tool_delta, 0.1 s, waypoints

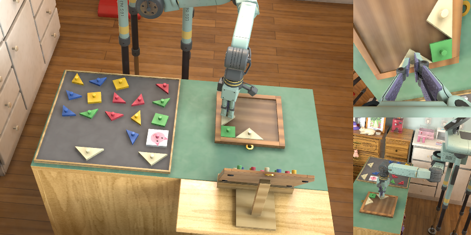R 215 1238 1134, 0 100 0, -33 0 -94, 10. Base. Camera 2022, 2 75 66, 100 -3 0

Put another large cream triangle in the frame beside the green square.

R500500500499500500511 B500500500
